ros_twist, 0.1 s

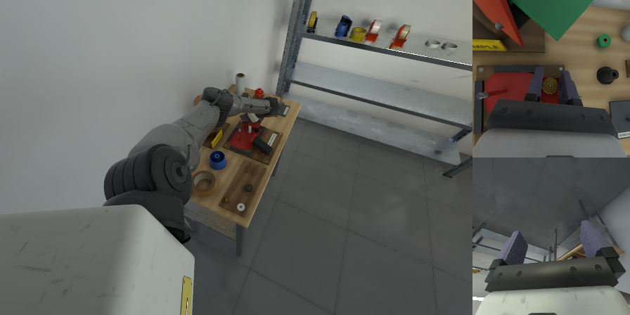R 596 -165 423, 7 10 -99, -98 -16 -8, 94. L 266 823 99, -57 47 -67, 63 77 0, 28. Base. Head 86 54. Camera 165 73 788, 4 58 -81, 100 -7 0

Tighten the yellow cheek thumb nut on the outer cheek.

right_twist: {linear: {x: 0.000, y: 0.000, z: 0.000}, angular: {x: 0.00, y: 0.00, z: 0.00}}
right_gripper: {position: 0.094}
left_twist: {linear: {x: 0.008, y: -0.003, z: 0.002}, angular: {x: -0.01, y: 0.00, z: 0.04}}
left_gripper: {position: 0.000}
cmd_vel: {linear: {x: 0.000, y: 0.000}, angular: {z: 0.00}}
head: {pan: 0.00, tilt: 0.00}
